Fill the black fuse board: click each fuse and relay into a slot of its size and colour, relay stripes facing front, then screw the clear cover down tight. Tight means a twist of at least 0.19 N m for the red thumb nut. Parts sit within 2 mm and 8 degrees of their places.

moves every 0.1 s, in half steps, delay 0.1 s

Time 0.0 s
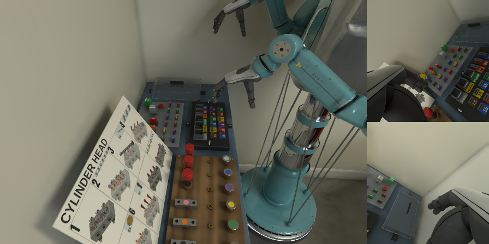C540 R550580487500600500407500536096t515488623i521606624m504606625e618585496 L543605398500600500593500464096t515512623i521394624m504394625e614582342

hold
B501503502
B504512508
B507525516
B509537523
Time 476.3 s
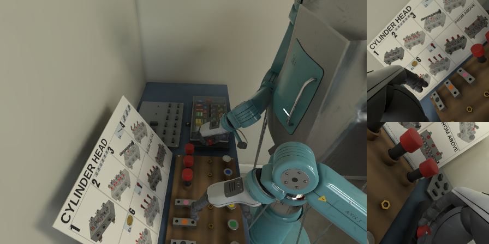C540 R527655402507595531402500521012t510531623i523556623m501562625e592613441 L525627316503600500600497492096t515512623i521394624m504394625e608602281

hold
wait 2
Rt517542478i497479490m504483492
Rt505513497i499494498m502495498
Rt500499500i500501500m500501500
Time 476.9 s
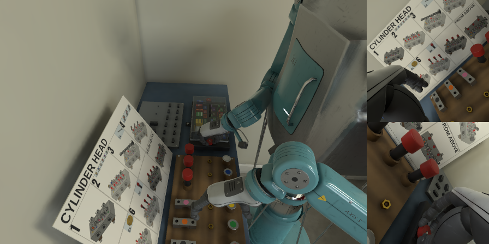C540 R527655402506595531402500519012t511531623i523556623m501562625e592613442 L525627316503600500600497492096t515512623i521394624m504394625e608602281

Rt499499500i499502500m499501500
Rt500499500i499502500m499502500
Rt501499499i499502500m499502499
Rt502494499i500507500m500506499
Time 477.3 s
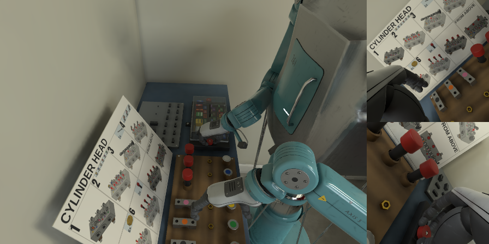C540 R527655402507595531402500520017t509529624i523558624m500564626e592613441 L525627316503600500600497492096t515512623i521394624m504394625e608602281

Rt504489500i500516501m501512499
Rt504486501i500525501m501519500
Ri498518501m504521500
Rt502495501i499506501m504517500
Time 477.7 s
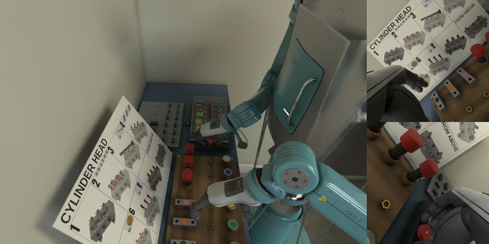C540 R528655402507595531402500521039t513519623i523574625m501573624e592613441 L525627316503600500600497492096t515512623i521394624m504394625e608602281

Rm504511499
Ri500497500m503505500
Rm500497501
Rm498491501
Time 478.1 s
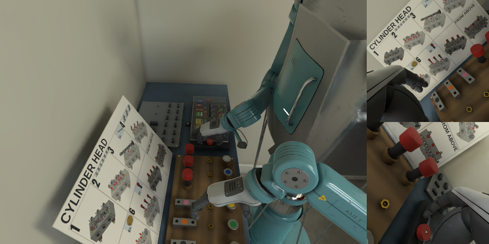C540 R528655402507595531402500521056t515514624i521579625m507591624e592613441 L525627316503600500600497492096t515512623i521394624m504394625e608602281

Rm498490501
R500498500500498500500
R501494504500488500500
R500490507500480500500
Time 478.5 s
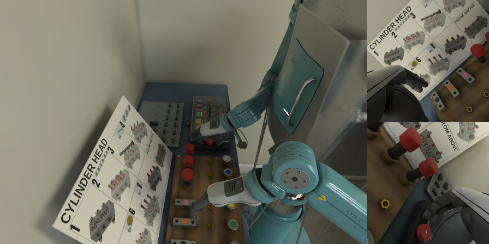C540 R528655402507595531402500520050t515514624i521579625m505580625e592613443 L525627316503600500600497492096t515512623i521394624m504394625e608602281

R500482507500484500500
R499472503m499499500
R500454500
R498438501
